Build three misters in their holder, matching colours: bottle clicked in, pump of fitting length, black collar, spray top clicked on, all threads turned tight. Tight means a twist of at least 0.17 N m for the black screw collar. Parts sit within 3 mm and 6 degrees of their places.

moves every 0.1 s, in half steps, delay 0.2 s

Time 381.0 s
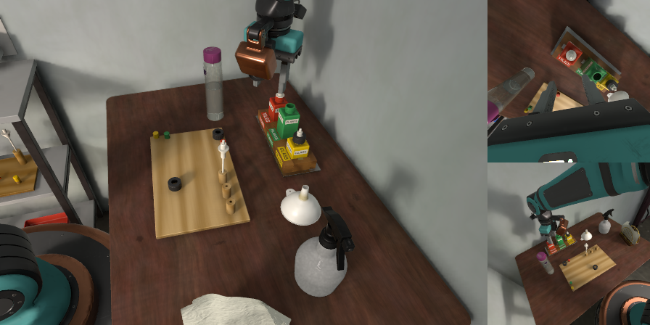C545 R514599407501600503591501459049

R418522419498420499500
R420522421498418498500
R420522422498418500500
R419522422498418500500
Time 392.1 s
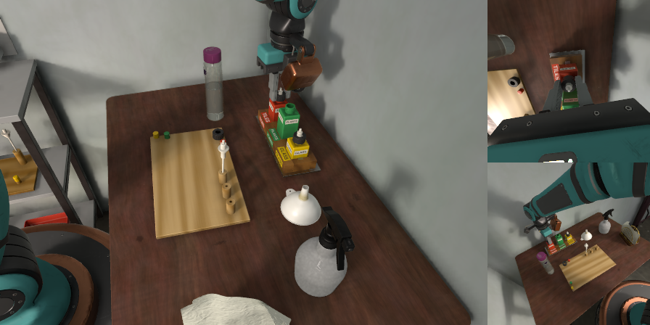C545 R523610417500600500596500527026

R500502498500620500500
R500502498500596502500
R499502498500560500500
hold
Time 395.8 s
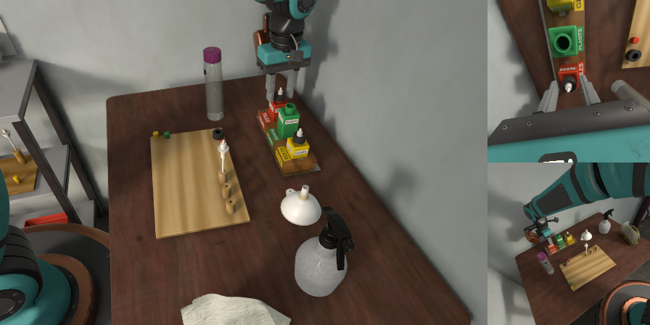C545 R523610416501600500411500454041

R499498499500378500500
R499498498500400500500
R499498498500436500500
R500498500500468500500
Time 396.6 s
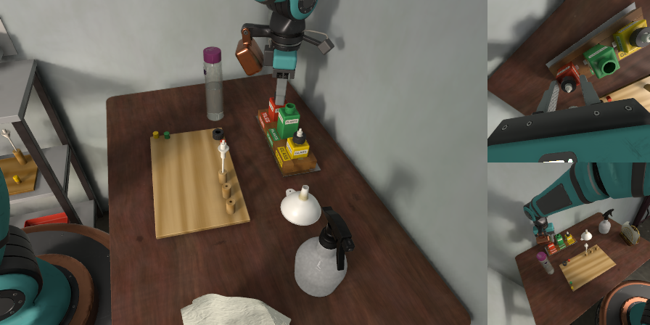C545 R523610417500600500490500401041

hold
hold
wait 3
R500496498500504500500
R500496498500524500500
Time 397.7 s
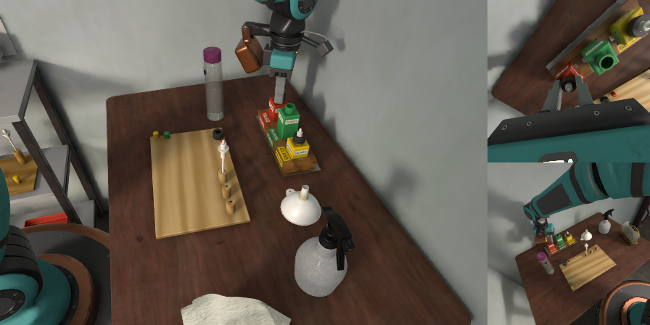C545 R523610416500600500472500404027

R499496498500638500500
R499496499500638500500
R498496499501640498500
R498496499501640498500
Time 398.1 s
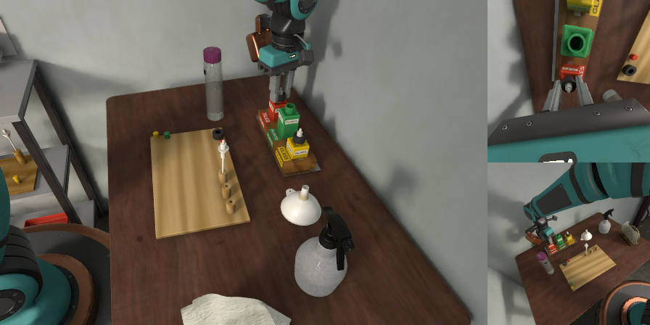C545 R523610416500600500413500451027

R498496498500640500500
R498496498500640500500
R500496498500640500500
R499496498499640498500
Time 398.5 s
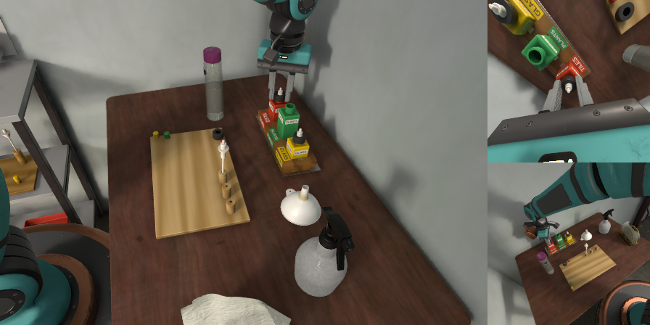C545 R523610416500600500405500532027

R499498498500640500500
R499498499500640500500
R498498499500640500500
R498498499498638499500
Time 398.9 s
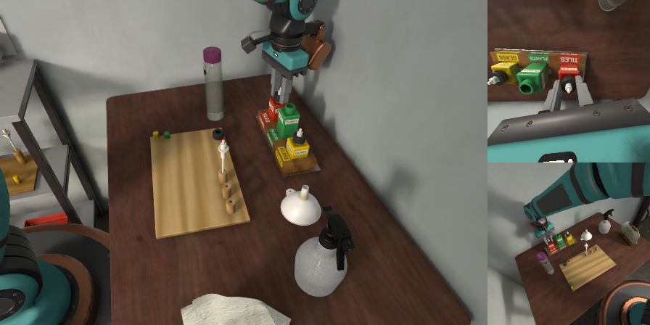C545 R523610416500600500451500587027

R498498498498638500500
R500498498500640500500
R499498498500640500500
R499498498500640500500
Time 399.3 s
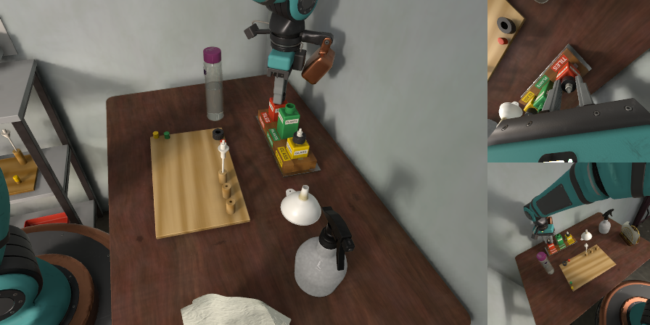C545 R523610417500600500541500591027

R499498499500640500500
R498498499500638500500
R499498497500622500500
R498498498500600500500
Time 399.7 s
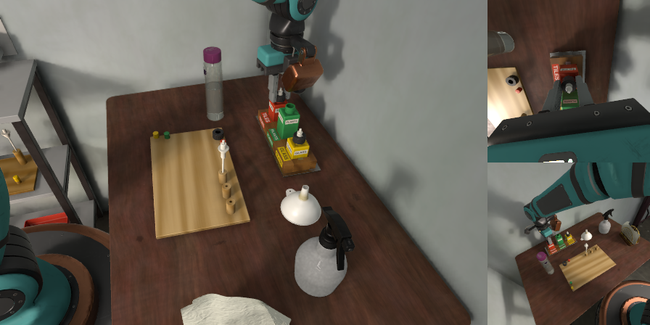C545 R523611417500600500595500531027

R500498498500564500500
R500498500500534500500
hold
hold
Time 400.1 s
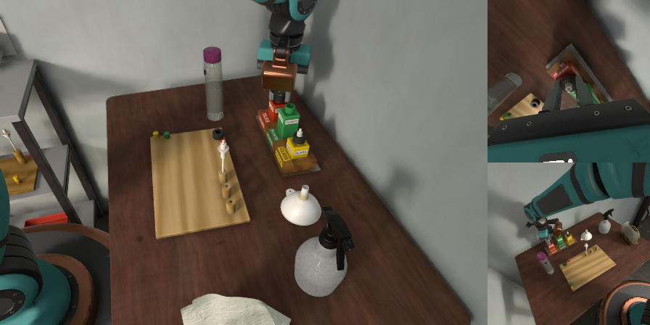C545 R523611416500600500597500477027

R500498500500500500500
hold
R499500498500500500490
R499504498500500500490
R499508498500508500490
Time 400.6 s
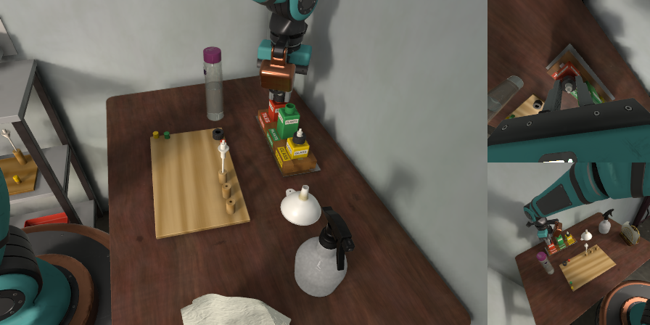C545 R523611416500600500597500474027

R500510500500526500500
R500510500500536500500
R500510500500528500500
hold
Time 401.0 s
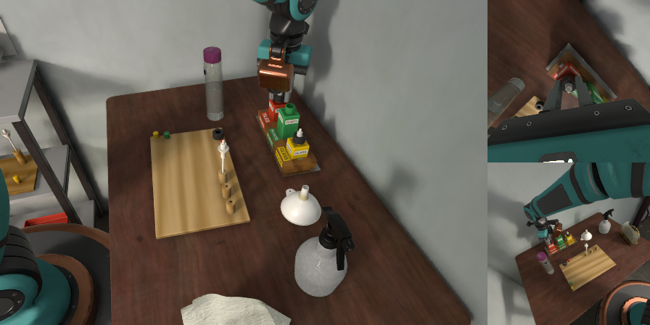C545 R523611416500600500595500470026

hold
hold
R499504498500504500519
R499500498
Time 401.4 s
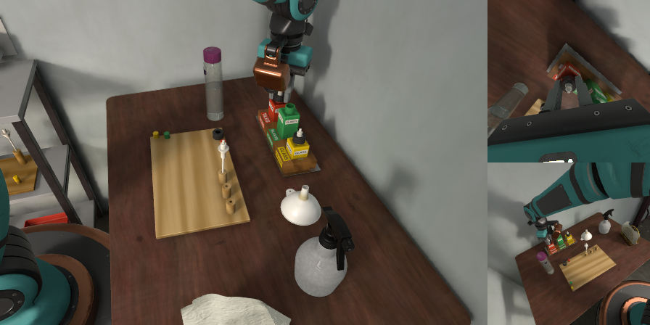C545 R523611416500600500591500459026

R499498498
R497488499
R497478499
R497464499
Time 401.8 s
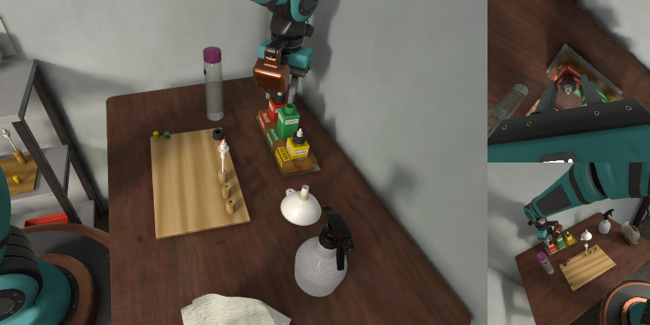C545 R523611416499600500591500458045

R498446496
R493432490
R479428464
R459432435
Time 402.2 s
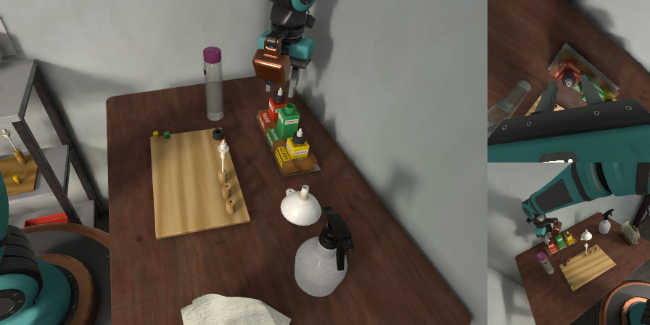C545 R523605416500600500591500458045

R439444403
R427456382
R422468369
R417474364
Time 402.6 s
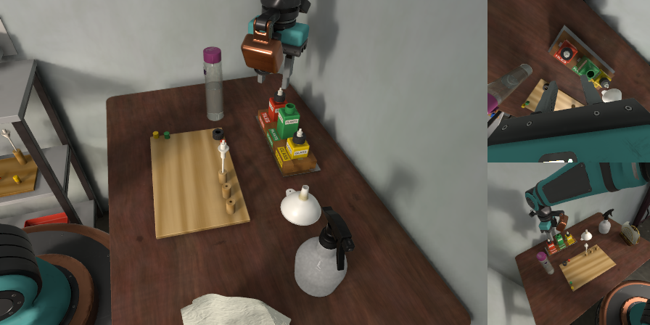C545 R516594405500600500591500458045

R417482364
R419490368
R428500383
R440510404
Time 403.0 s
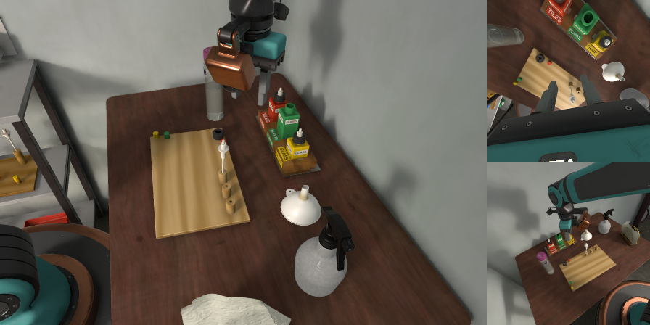C545 R502590382500600500591500458045

R459518435
R475520461
R489514481
hold
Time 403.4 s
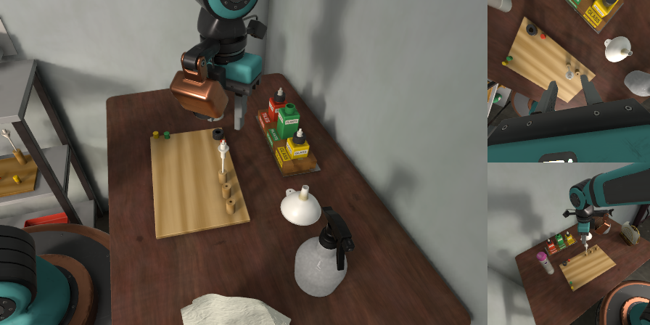C545 R493592366500600500591500458045

hold
hold
R498508501500500500488
R500518500
R500532500
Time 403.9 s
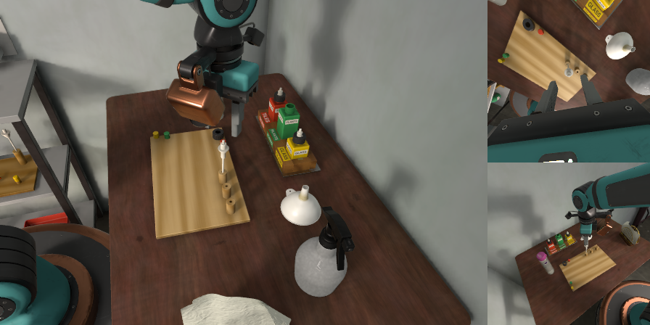C545 R492594365500600500591500458045

R499540498
R497542499
R497536499
R500526500
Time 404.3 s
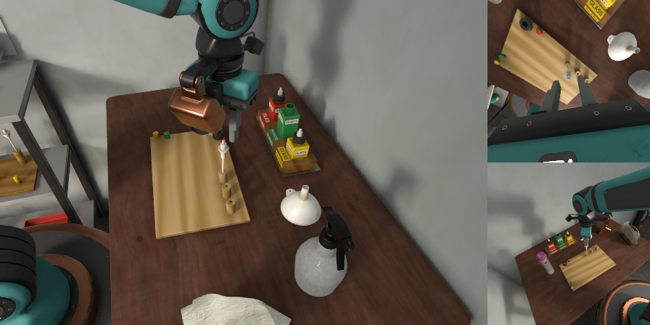C545 R492598365500600500591500458033

R500516500
hold
R497502499
hold
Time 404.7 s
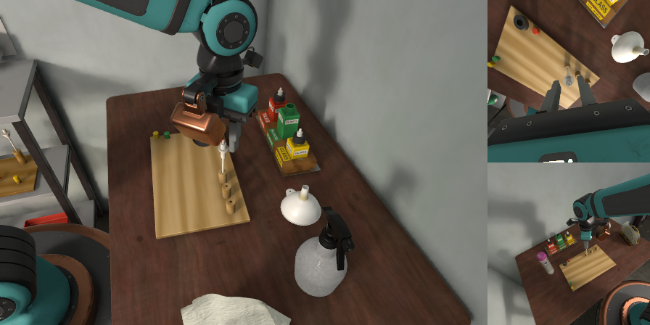C545 R492604365499600500591500458033

hold
hold
R499498498500500500467
hold
hold
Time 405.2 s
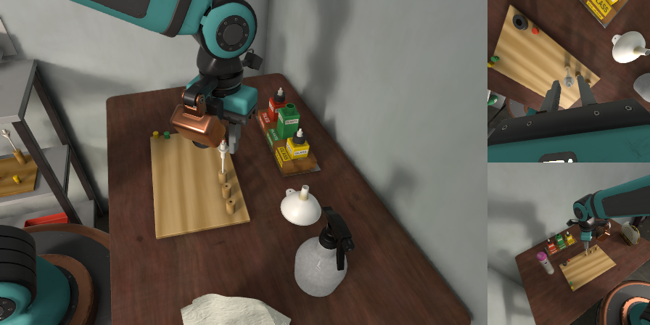C545 R492604365500600500591500458033

hold
R498496501
R498484501
R498468501
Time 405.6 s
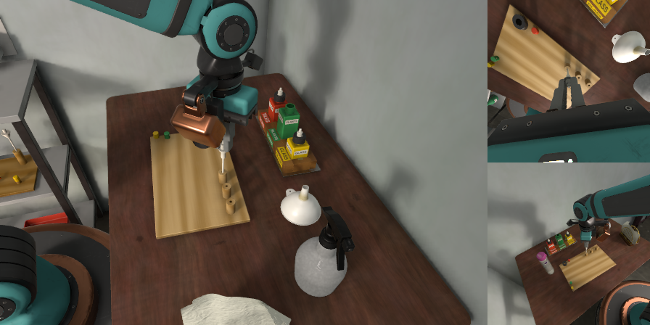C545 R492604365499600500591500458009

R500446500
R504430505
R521420521499500498500
R542420542
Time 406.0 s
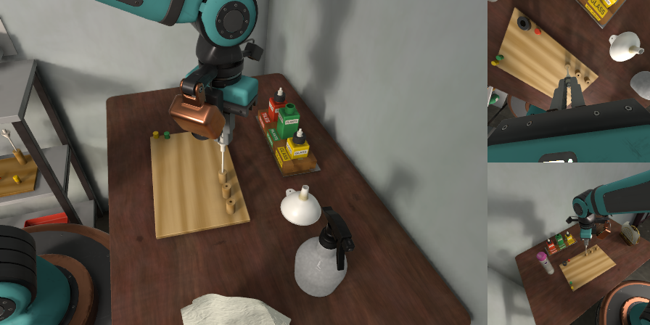C545 R492599365500600500591500458009

R563426564499500498500
R579434576499500498500
R588440585
R590446590500500496500
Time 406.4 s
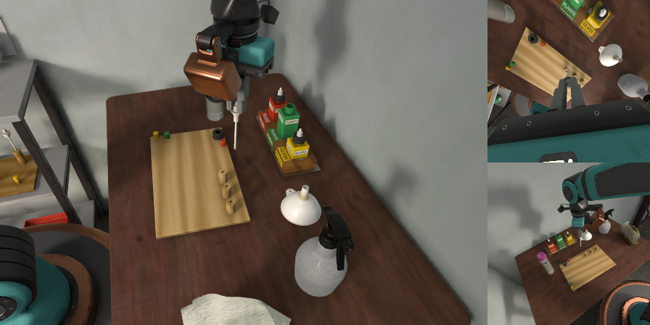C545 R500585373500600499591499458009

R590452590
R588460589500500496500
R581474579
R569488567
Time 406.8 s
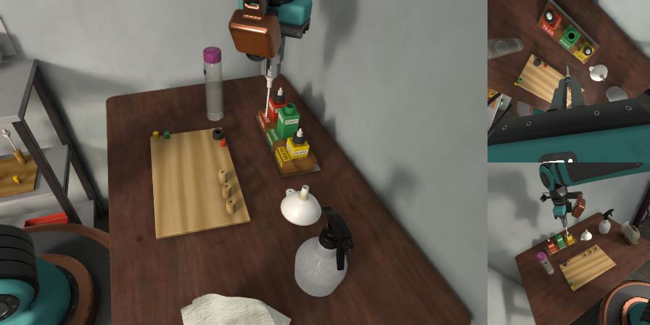C545 R515576388502600498591498458009

R545504545
R525512526
R509510509
hold
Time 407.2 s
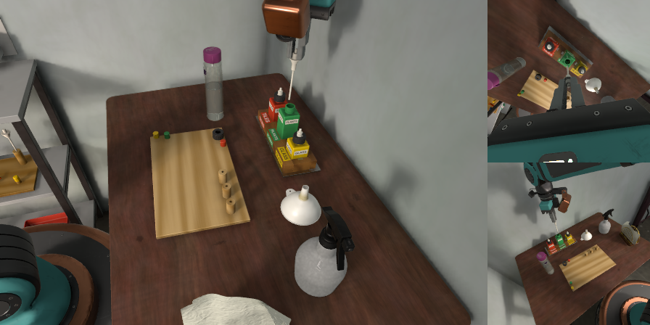C545 R527575399503600498591497458009

hold
hold
R497510499
R497524499
R500550500498500501500
